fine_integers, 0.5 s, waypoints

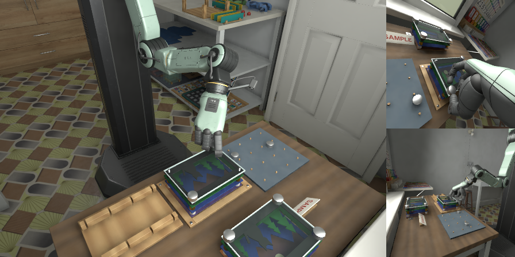R 623 -11 788, 0 0 -100, 61 -79 0, 10, tips 10 36 128, 36 76 130, 8 54 84, -13 51 74. Base. Camera 1058 -387 1304, -65 45 -61, 56 83 1
62347,-1138,78789,29706,10098,-22,1001,1009,3601,12801,3562,7621,13028,814,5404,8397,-1341,5092,7450,0,0,0

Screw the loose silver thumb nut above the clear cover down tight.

62343,-1149,78797,29710,10094,-18,0,1793,4868,12616,3100,6199,12597,816,5406,8330,-1337,5090,7374,2,0,8
